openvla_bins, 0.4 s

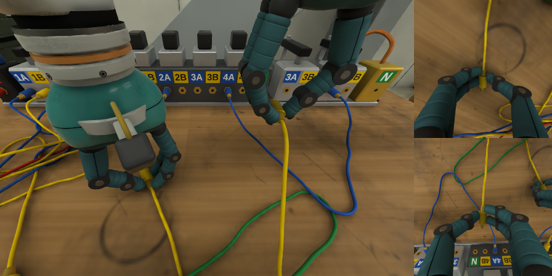R 84 -37 172, 0 74 68, -100 0 0, 6, tips 0 -13 144, 12 10 146, -12 11 146. L -86 57 213, -1 74 67, -84 36 -41, 7, tips 0 14 145, 12 -9 146, -12 -13 146. Base. Head 0 43. Camera 203, 0 -73 -68

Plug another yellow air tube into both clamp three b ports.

134 126 133 128 128 128 0 128 128 128 128 128 128 128 128 128 128 115 117 128 128 128 0 128 122 123 128 134 125 128 133 125 128 128 128 128 128
